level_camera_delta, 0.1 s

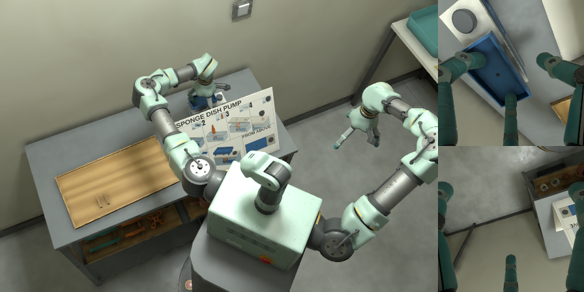R 533 1337 769, 0 100 0, -90 0 43, 142, tips 0 -82 147, 71 41 147, -71 41 147. L 7 1558 1041, 0 100 0, 40 0 -92, 71, tips 0 44 146, 38 -22 146, -37 -22 146. Base. Camera 2477, 4 88 47, 100 -4 0

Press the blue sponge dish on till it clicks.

R500500500500500500500 L500514500500500500501t500501500i500500500m500500500 B500500500
